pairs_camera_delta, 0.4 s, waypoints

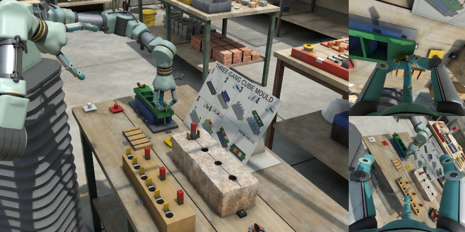R -282 -189 1085, 38 15 91, 89 21 -40, 142, tips 0 -82 147, 71 41 147, -71 41 147. L -42 -36 1559, -1 88 47, 93 19 -32, 6, tips 0 14 145, -3 -10 139, -9 -2 144. Base. Camera 831, 0 -87 -49

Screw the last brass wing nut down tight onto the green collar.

R: position x=+1 y=+0 z=+0 rotation rx=-0.1 ry=+0.0 rz=+0.0 | L: position x=+2 y=+1 z=+5 rotation rx=+0.5 ry=+5.3 rz=+1.9 grip=+20 thumb thumb_x=+0 thumb_y=-28 thumb_z=-19 index index_x=-15 index_y=+21 index_z=-19 middle middle_x=+32 middle_y=+17 middle_z=-28 | base forward=+0 left=+0 turn_left=+0.0
